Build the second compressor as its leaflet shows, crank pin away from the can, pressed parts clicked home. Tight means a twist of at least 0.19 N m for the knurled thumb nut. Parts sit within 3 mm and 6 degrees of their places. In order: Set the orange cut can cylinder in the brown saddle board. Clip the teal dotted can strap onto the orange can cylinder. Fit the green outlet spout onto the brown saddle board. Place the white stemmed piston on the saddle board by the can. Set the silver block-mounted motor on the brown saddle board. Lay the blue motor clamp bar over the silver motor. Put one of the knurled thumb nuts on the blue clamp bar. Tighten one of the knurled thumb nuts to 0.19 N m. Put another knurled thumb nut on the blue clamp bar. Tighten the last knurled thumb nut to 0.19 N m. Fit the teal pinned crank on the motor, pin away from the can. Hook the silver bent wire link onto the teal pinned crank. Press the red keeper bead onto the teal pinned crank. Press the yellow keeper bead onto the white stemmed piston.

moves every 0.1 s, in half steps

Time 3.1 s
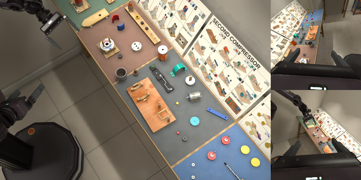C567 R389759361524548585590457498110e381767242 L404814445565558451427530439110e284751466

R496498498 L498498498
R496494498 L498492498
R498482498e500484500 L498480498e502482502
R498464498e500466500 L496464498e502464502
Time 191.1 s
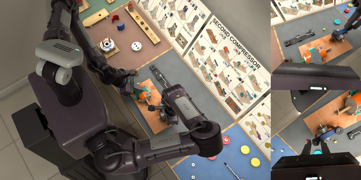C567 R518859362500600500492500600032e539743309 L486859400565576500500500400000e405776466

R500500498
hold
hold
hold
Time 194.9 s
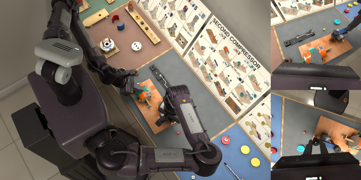C567 R518859362500600500418500557024e540764297 L486859400565576500500500400000e406775465

hold
R500500498500530500500
R500500498500554500500e500504496
R500500500500540500500
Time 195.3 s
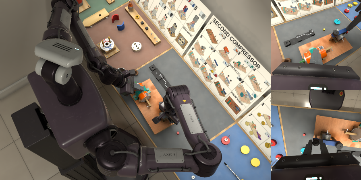C567 R518859362500600500431500572025e540765297 L486859400565576500500500400000e405775465

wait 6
R500500500
hold
hold
hold
hold
hold
R500500500502500500510
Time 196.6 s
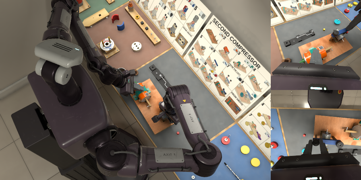C567 R518859362500600499436500577024e540765297 L486859400565576500500500400000e405775465

hold
hold
R500500500500500500500
hold
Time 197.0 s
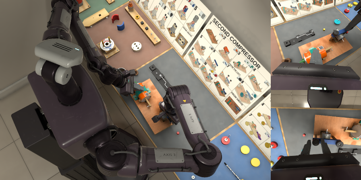C567 R518859362500600500436500577034e540765297 L486859400565576500500500400000e405775465

hold
hold
hold
R500494498 L496508500
R500484498 L496500500
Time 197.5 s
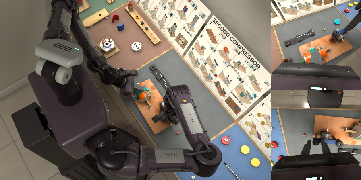C567 R518859362500600500436500577034e540765297 L486859400565576500500500400000e405775465

R500472500500496500500e504474502 L496486500
R500464500500490500530e505456505 L496472500
R504464498500476500500e504460502 L496464498
R510472499498458502500e503458506 L496464498
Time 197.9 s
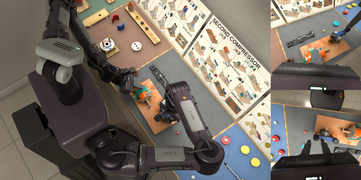C567 R519851363499600500426500567034e540757297 L485853401564577500500500400000e403772466

R518488500498440502500e502460514 L498474498
R524500501498428502500e500472514 L498484498
R524506501498422504500e498484518 L498492498
R524506501497418506500e500484514
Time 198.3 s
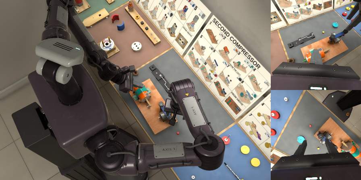C567 R525851363498600497401498517064e540751300 L486849401564577500500500400000e401770466

R526502501499416506500e498484514
R524502501499416506500e498484518
R524504501500418504500e498492518
R526502503501418506500e498492516
